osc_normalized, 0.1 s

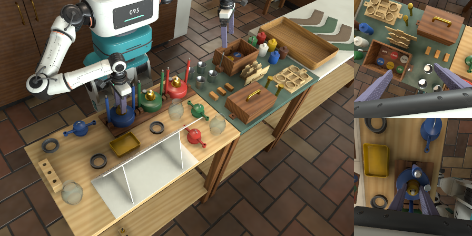R 325 -197 75, 0 0 -100, -100 7 0, 37. L 345 443 229, 22 13 -97, 50 -87 0, 128. Base. Camera 1107 -633 1059, -45 47 -76, 63 77 10

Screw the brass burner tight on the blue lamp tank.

[0.002, 0.002, 0.000, 0.000, 0.000, 0.005, 0.18, 0.000, 0.000, 0.000, 0.000, 0.000, 0.000, -1.00, 0.000, 0.000, 0.000]
